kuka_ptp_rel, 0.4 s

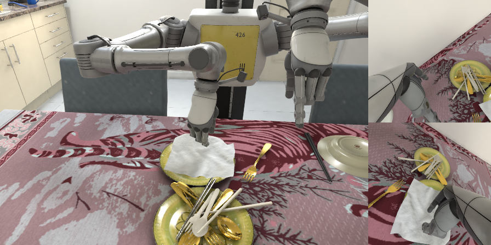R joints 82 45 -64 106 -102 98 -84, 514 -58 820, -35 12 -93, 87 -32 -38, 17, tips 15 26 134, 17 72 135, 7 47 79, -11 44 71. L joints 96 54 -60 90 -106 89 -125, 661 108 1010, 0 0 -100, -100 0 0, 73, tips 9 10 133, 17 -111 135, 7 -47 80, -11 -44 71. Torso joints 513. Camera 1153 -59 1264, -84 -10 -53, -11 99 -1

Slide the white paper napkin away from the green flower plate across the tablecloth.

R: PTP_REL {A1 -0.30, A2 -0.06, A3 -0.22, A4 0.10, A5 -0.34, A6 -0.24, A7 0.10}
R: GRIP(16.5)
R: SET_thumb({thumb_x 0.2, thumb_y 1.2, thumb_z -0.2})
R: SET_index({index_x 0.5, index_y 0.5, index_z -0.1})
R: SET_middle({middle_x 0.1, middle_y -0.3, middle_z 1.7})
R: SET_ring({ring_x 0.0, ring_y -1.1, ring_z 0.0})
